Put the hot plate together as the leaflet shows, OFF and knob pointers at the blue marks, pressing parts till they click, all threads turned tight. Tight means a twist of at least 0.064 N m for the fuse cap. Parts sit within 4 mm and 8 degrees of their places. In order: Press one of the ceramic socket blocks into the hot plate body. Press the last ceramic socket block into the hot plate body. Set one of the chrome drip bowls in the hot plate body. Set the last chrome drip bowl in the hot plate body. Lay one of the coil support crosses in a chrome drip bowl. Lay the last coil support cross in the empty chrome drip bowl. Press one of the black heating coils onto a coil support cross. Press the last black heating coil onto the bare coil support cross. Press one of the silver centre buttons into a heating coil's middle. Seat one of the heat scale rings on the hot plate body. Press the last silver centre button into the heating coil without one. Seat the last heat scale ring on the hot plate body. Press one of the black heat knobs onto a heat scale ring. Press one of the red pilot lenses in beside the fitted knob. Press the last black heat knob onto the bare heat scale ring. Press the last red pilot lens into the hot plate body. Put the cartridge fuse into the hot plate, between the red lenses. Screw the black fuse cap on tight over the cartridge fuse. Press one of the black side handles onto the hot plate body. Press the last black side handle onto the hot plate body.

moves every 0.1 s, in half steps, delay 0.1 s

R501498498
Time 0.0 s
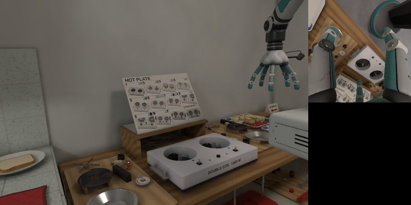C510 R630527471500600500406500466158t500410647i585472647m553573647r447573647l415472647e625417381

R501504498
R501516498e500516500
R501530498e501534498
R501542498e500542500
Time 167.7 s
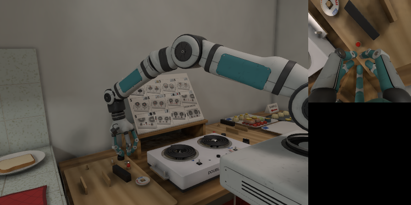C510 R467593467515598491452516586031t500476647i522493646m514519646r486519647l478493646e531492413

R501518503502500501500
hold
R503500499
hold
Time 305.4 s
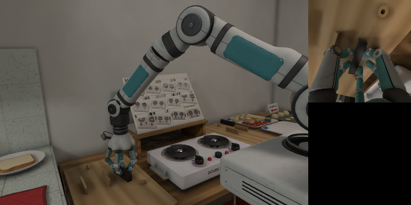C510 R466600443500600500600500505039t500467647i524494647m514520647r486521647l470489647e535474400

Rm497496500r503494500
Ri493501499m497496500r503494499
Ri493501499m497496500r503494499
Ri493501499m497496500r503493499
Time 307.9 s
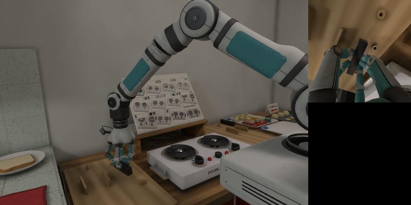C510 R468591442501600501597499523017t500468647i512499649m503505645r494510649l470487646e538467398

R529480489500424496500
R528484488500424493500
R525484489500424493500t500515494i477503486r512479485l517513492
R524486491498424492500
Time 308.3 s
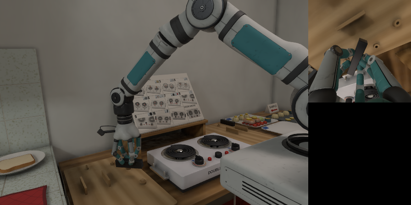C510 R474587440504600503568495573017t500468647i512499649m503505645r495511649l470488646e542463395

R524486491498426492500
R524486491498426492500
R525486489496424491500
R524486491496424491500i477502486r513479484
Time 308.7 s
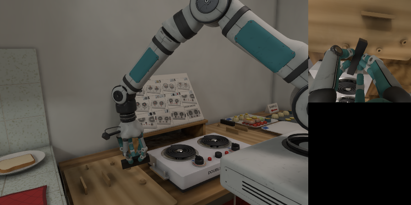C510 R479585438508600505516494598017t500468647i512499649m503505645r495511649l470488646e544460393

R524488491493426491500
R524488491493426491500
R526488492494426490500i478501487l517514491
R527488490493426489500
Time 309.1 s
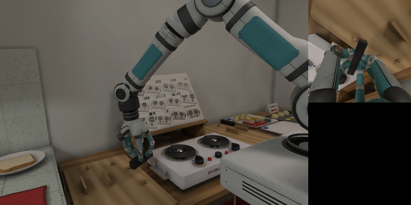C510 R485582436513599507453500588017t500468647i512499649m504505645r495511649l470488646e547457391

R528490488491424488500
R529490489491424488500
R530492488490428489500
R530496488490432489500i478500488r514479483
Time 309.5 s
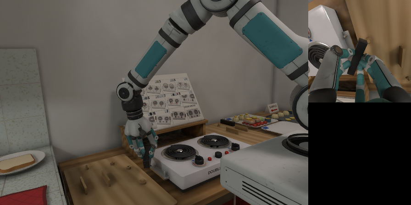C510 R490581434516598508416509554017t500468647i512499649m504505645r495511649l470488646e549454389

R530504488492440490500
R524514491495456493500r512479485
R515524495496474495500
R506524497498488496500
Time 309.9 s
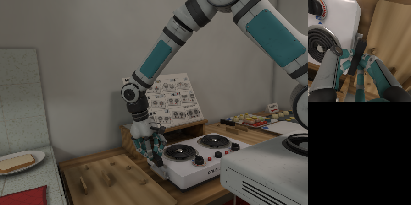C510 R496584432519598510403518514017t500468647i513499650m504505645r496511649l471489646e550454388

R503518499
hold
R503500499
hold
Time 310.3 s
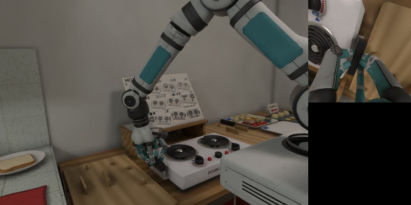C510 R496587432520597510403519513017t500468647i513499650m504505645r496511649l471489646e548455389

Ri478500488l516512492
hold
hold
Rm490486488
Rm490487489
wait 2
R504500500
R507502500501498498500
R507502500502498497500
R507504500500500496500
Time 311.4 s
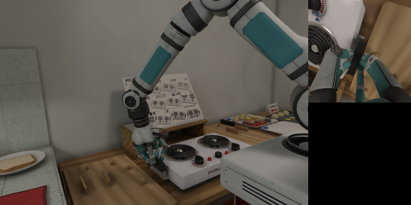C510 R497587432521597511403520512017t500468647i513499650m504505645r496511649l471489646e548456389

R508504502500498496500
R508504502502498497500t501515493m490486488
R507504500502500497500
R505506499
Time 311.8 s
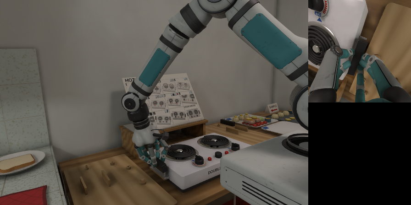C510 R498589432524596512403523512017t500468646i513499650m504505645r496511649l471489646e546457390

R504506500
R506502501
R508498502
Rt501515494m490485487
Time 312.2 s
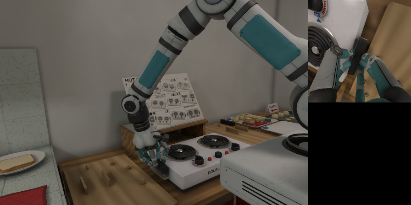C510 R498590433524596512403523512017t500468646i513499650m504505645r496511649l471489646e546457390

R503500499
R501504498
R501504498
hold
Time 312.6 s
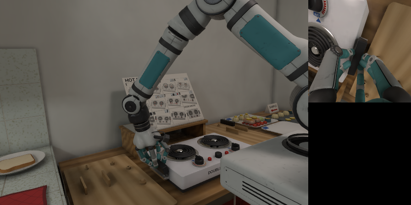C510 R498591433524596512403523512017t500468646i513499650m504505645r496511649l471489646e546458390

hold
Rt501512496i484502492m492488491r509484489l512508495
Rt500504499i494500498m497496497r503494497l504503499
Rt500499500i500499500m500501500r500501500l499500500
Ri500500499
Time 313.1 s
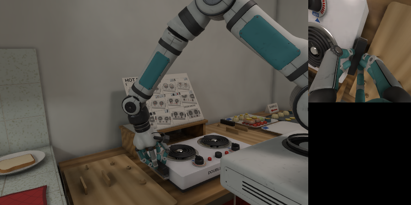C510 R498591433524596512403523512020t500467647i514499650m505506646r495512649l470488647e546458390

Ri500499499m500500499r499500499
Rt500500499i500499499m500501499l499501499
Rt500497499i502499499m502502499r499501499l497500499
Rt500493500i505496499m505507501r495504499l493499500
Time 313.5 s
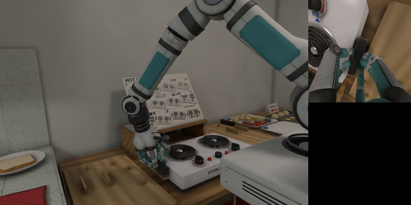C510 R498591433524596512403523512023t500466646i516499650m505506645r494514649l469487646e546458390

Rt500488500i510494497m510514501r492507498l488498500
Rt500488500i513493498m513518502r488511498l488498501
Rt500490500i516493498m514520501r487514499l489498500
Rt500496500i515494500m511516501r488514500l494499501
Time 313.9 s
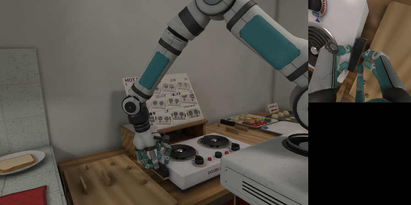C510 R498591433524596512403523512055t500452646i528492647m518523646r484524647l456485646e546458390

Rt500500501i511496500l498500500
Rt500502500l501500500
Rt500503500l503501500
Rt500503500l503501500
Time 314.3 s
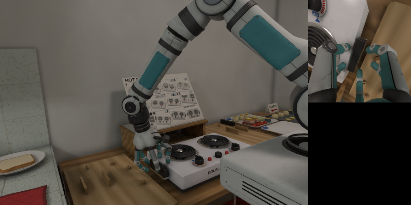C510 R498591433524596512403523512071t500452647i539488647m524533646r476533647l454485646e546458390

Rt500503500l503501500
Rt500503500l503501500
R501492498496500507500t500503500l503501500
R501480498490500522500t500503500l503501500
R501474498486502531500t500503500i496501500m498497500r502497500
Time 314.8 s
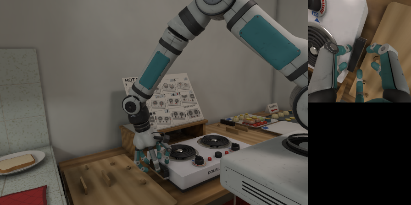C510 R498590432520597509403519511068t500456647i539488647m525533647r476533647l458486646e549455390

R500478500485502533500t500505500i493502500m496495500r505494500l505502500
R499486502488502525500t500508500i490503500m494492500r506491500l507502500
R502496501t500510500i495502500m496495500r503495500l510503500
R501506498t500505500i494502500m497496500r503495500l510503500
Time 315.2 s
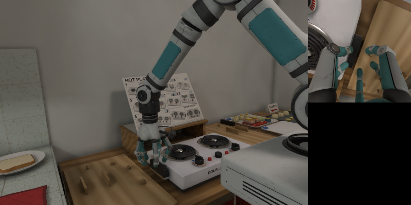C510 R497586432500600500401500512054t500463647i532490647m520528647r480527647l464488647e556451391

R501508498t500505500m497497500l505502500
R503510499t500501500i498500500m499499500r501499500l501500500
R503516499t500507498i491503496m495493497r506493496l507502497
R503518499t500501500i499500500m499499500r501499500l501500500
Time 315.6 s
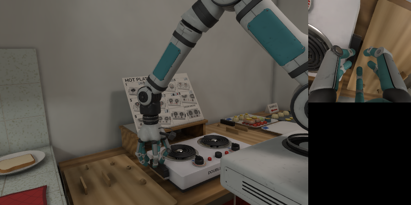C510 R497589432500600500401500512045t500469647i528491647m518525647r482524647l470490647e554453392

R503512499t500504499i495502498m497496498r504495498l505502498
R503514499t500506498i492503497m495493497r505493497l509503497
R503518499t500509497i488504494m492489494r508489494l512504495
R500518500t500507498i491503496m495492496r505493496l509503496
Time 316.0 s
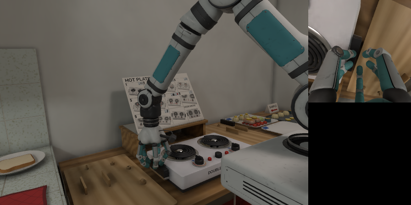C510 R497591432501600500401501512031t500474644i520494644m513518644r488517644l478493644e553453392

Rt500496503i510497504m505507504r494508504l492497504
R496516500t500494504
hold
Rt500494504l493498503
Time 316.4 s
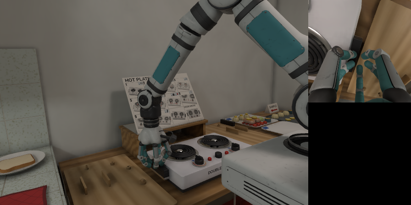C510 R497591432502600500401502512038t500473645i526492646m516522646r484522646l478492644e553454392

R502500501500500500500t500495504l492498503
R502500501t500495504l492498503
Rt500495503l494499502
hold
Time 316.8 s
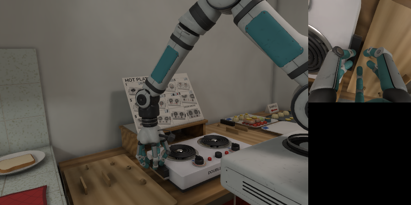C510 R496590432503600500401503512042t500470647i528491647m517523647r483523647l472491647e553454392

hold
R505484499t500497501i499500500l498500501
R504464500501500503500t500494501i503499500m502503500r498503500l495499501
R503446499500500504500t500495499i506498500m504506500r496506500l495498500
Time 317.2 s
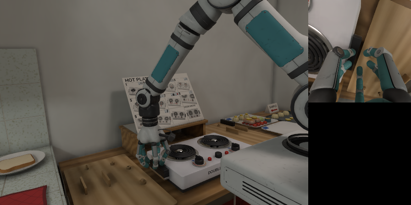C510 R497587433502600500401502512045t500467649i528491647m517524647r483524647l469490648e555452391

R504442498500500504500t500494498i509497500m506508500r494508500l494497499
R503452499t500492498i511496500m507509500r493509500l492497499
R502468501t500491499i511496500m507509500r493509500l491497499
R503484499m505507500r495507500
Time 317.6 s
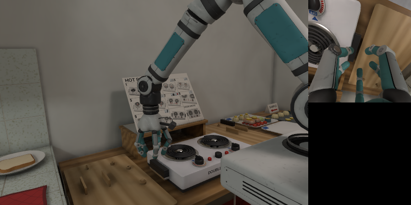C510 R497577432500600500401500512063t500460647i537488647m523532647r477532647l462488647e560448387

R503494499499500502500t500496500
Ri502499500l498499500
hold
hold
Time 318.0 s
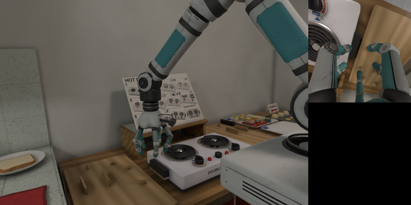C510 R497576432499600500401499512076t500454647i543486647m527537647r473537647l457486647e561447387

B500496500
B500488500
B500479500
B501471500
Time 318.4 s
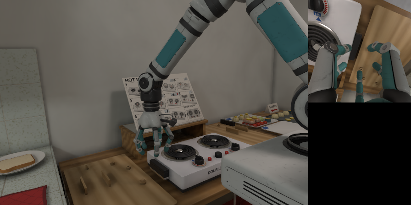C510 R500576434499600500401500512076t500454647i543486647m527537647r473537647l457486647e565447390

B501464500
B501457500
B500451499
B500445499
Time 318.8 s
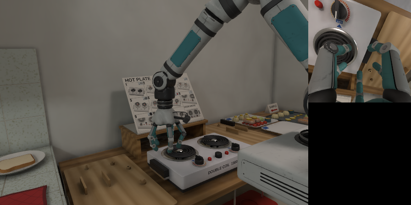C510 R515576443499600500401499512076t500454647i543486647m527537647r473537647l457486647e582447399

B501441500
B501437500
B501434499
B501432499
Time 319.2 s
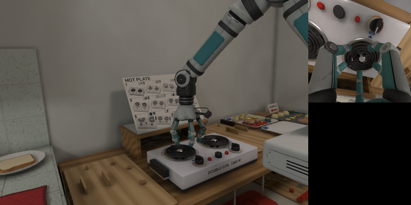C510 R539576456499600500401499512076t500454647i543486647m527537647r473537647l457486647e606447412

B501431500
B501431500
B501433500
B501435500
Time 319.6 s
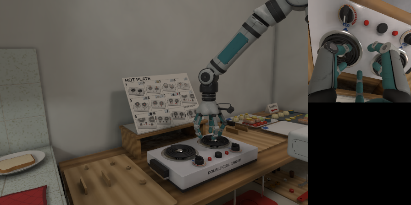C510 R566576471499600500401499512076t500454647i543486647m527537647r473537647l457486647e633448427

B501438499
B501443499
B501448500
B501453500
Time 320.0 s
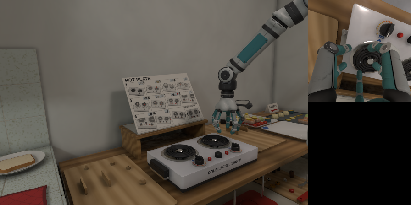C510 R589576484499600500401499513076t500454647i543486647m527537647r473537647l457486647e655448440

R501498498 B500460500
B500468500
B501476500
B501483500
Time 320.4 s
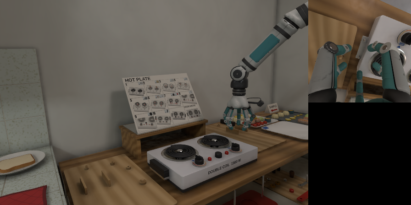C510 R605576493499600500401499513076t500454647i543486647m527537647r473537647l457486647e668448447

B500491500
hold
hold
hold
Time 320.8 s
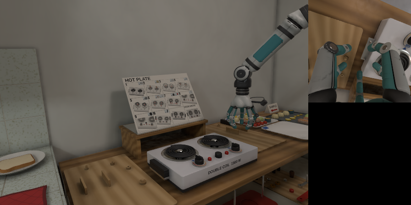C510 R607576494499600500401499513076t500454647i543486647m527537647r473537647l457486647e670448448

hold
hold
R508500521500502500500t500503500i498501500m499498500r501498500l502501500
R514502548500506500500t500504499i496502499m497496499r503496499l504502499
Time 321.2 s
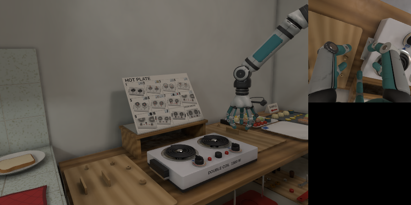C510 R607576494499600500401499513076t500454647i543486647m527537647r473537647l457486647e670448449

R519506574500510500500t500510497i486505496m491488496r509488496l513505496
R524508593502512501500t500501500i499500500m499499500r501499500l501500500
R527508604502516501500t500498501
R527508608502520501500i506498502
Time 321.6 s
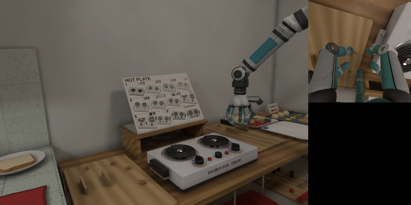C510 R612578515499600500403499523065t500459646i538488646m523532646r476532646l462488646e669452459

R527508608502522501500
R530508608502522501500
R530508608503522499500
R527508608503524499500
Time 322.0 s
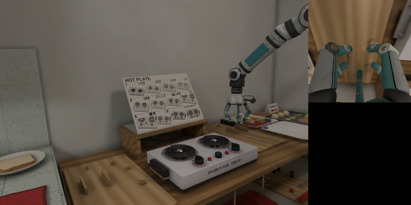C510 R617580537499600500407499537069t500457647i541487647m525534647r475534647l460487646e669461472

R527508608503524502500
R527510608503522502500
R527510608502522501500
R528510607502522501500
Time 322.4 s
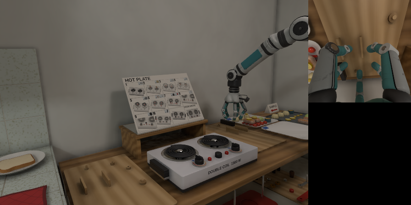C510 R623583565498600501416498555069t500457647i541487647m525534647r475535647l460487646e669473485

R530510608503520502500
R526510606503518502500
R524512590502514501500
R520512577503510499500
